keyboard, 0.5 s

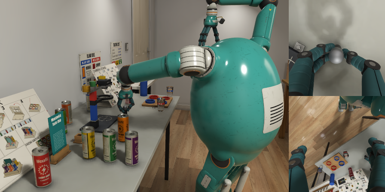R 368 61 1415, 0 100 0, -77 0 -64, 126, tips 0 -75 146, 12 74 147, -12 74 147. L -123 483 1505, -6 96 26, 97 0 24, 13, tips 0 17 144, 12 -12 146, -12 -14 146. Base. Camera 523, 0 25 97, 100 0 0

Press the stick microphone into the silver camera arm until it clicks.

L> d9 r51 s23 x13 middle 0 0 -1
